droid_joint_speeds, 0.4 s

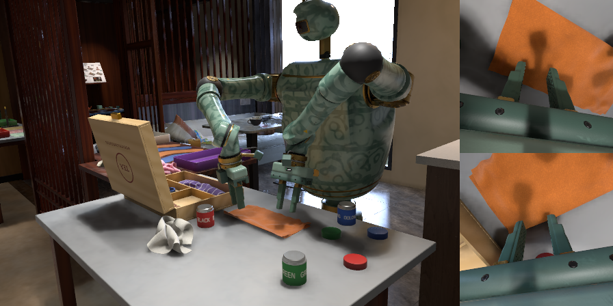R joints 104 6 -118 79 -94 80 59, 481 -12 54, -15 0 -99, 27 96 -4, 32. L joints 118 19 -135 127 -137 65 -67, 403 111 51, 29 1 -96, 23 -97 6, 32. Torso joints 289. Base. Camera 1170 835 437, -61 -77 -21, -78 63 -5

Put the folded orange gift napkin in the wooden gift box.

[-0.08, -0.24, 0.02, -0.19, 0.01, 0.01, -0.44, 0.71, -0.04, -0.39, 0.02, -0.04, -0.16, 0.08, -0.08, 0.71, 0.000, 0.000, 0.000, 0.000]
